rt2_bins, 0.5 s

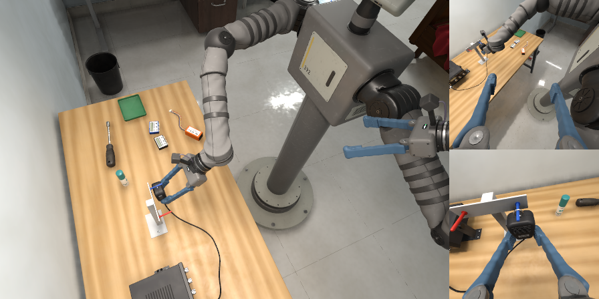R 712 108 128, 77 -2 -64, -2 -100 0, 41. L 217 292 434, 40 -64 -65, -89 -44 -11, 124. Camera 719 489 986, -26 -45 -85, -91 42 6

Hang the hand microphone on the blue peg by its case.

0 128 127 128 128 128 128 71 128 128 128 128 128 128 0
